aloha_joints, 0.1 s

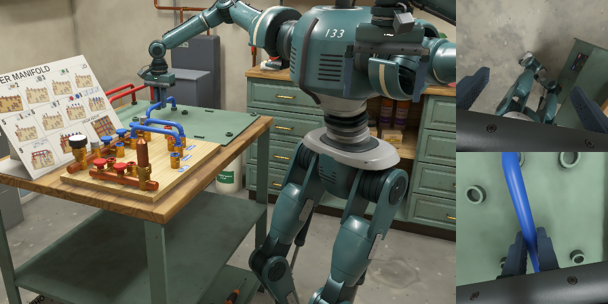R joints 46 109 -80 83 109 -61 -60, 212 -680 919, 0 -1 -100, 50 -87 0, 14. L joints 128 78 -87 129 -57 115 -86, 270 309 1186, 0 1 -100, 58 -82 0, 110. Torso joints 431. Base. Camera 968 781 1399, -55 -74 -39, -81 59 0
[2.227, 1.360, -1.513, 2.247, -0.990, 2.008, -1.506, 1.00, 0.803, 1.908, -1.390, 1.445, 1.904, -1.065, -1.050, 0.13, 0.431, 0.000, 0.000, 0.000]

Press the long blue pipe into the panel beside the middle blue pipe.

[2.226, 1.361, -1.513, 2.247, -0.991, 2.008, -1.507, 1.00, 0.809, 1.949, -1.324, 1.481, 1.893, -1.136, -1.046, 0.07, 0.431, 0.000, 0.000, 0.000]
